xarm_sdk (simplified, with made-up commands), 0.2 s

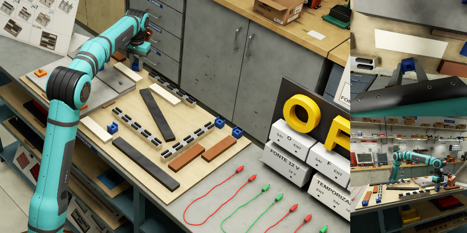R 771 422 894, 0 0 -100, -46 89 0, 30. Camera -250 -962 2119, 51 55 -66, 77 -64 5
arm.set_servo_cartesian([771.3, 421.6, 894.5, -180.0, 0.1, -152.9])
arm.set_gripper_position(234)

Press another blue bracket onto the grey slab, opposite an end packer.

arm.set_servo_cartesian([770.0, 421.5, 910.1, -180.0, 0.0, -153.2])
arm.set_gripper_position(158)
